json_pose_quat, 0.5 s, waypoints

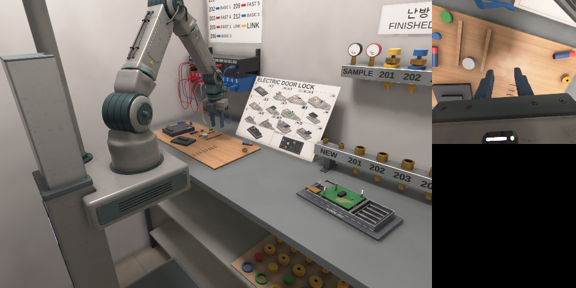R 535 174 93, 9 0 -100, 35 -94 3, 36. Base. Camera -220 -750 511, 57 72 -40, 77 -64 -5
{"arm": {"position": [0.535, 0.174, 0.093], "rotation": [0.006, 0.983, 0.178, 0.044], "gripper": 0.036}, "base": [0.000, 0.000, 0.000]}

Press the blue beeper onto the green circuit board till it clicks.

{"arm": {"position": [0.552, 0.331, 0.053], "rotation": [-0.003, 0.997, 0.042, 0.057]}}
